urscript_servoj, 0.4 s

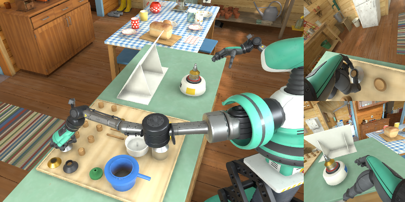R joints 72 34 -39 70 -82 68 -170, 649 -106 140, -27 71 -65, 92 39 4, 96, tips 15 -12 123, 21 106 124, 4 106 125, -13 107 122, -28 104 102. L joints 82 78 -72 37 63 -62 63, 416 834 26, 12 -5 -99, 8 -99 6, 14, tips 17 -27 106, 18 -68 106, 6 -45 63, -10 -43 56, -22 -42 51. Torso joints 166. Base. Camera -385 715 858, 73 -27 -63, -35 -94 0
servoj([1.2570, 0.5939, -0.6734, 1.2230, -1.4234, 1.1800, -2.9669]) # right
rq_move(0) # right
set_thumb([0.015, -0.012, 0.123]) # right
set_index([0.021, 0.106, 0.124]) # right
set_middle([0.004, 0.106, 0.125]) # right
set_ring([-0.013, 0.107, 0.122]) # right
set_little([-0.028, 0.104, 0.102]) # right
servoj([1.4287, 1.3593, -1.2483, 0.6497, 1.0980, -1.0798, 1.1066]) # left
rq_move(217) # left
set_thumb([0.017, -0.027, 0.106]) # left
set_index([0.018, -0.068, 0.106]) # left
set_middle([0.006, -0.045, 0.063]) # left
set_ring([-0.010, -0.043, 0.056]) # left
set_little([-0.022, -0.042, 0.051]) # left
set_torso([0.166])
set_base([0.000, 0.000, 0.0000])

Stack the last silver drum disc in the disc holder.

servoj([1.4514, 1.3641, -1.2375, 0.6572, 1.0800, -1.1052, 1.0980]) # left
rq_move(218) # left
set_thumb([0.018, -0.027, 0.105]) # left
set_index([0.016, -0.068, 0.107]) # left
set_ring([-0.011, -0.042, 0.056]) # left
set_little([-0.021, -0.041, 0.052]) # left
set_base([0.000, 0.000, 0.0001])
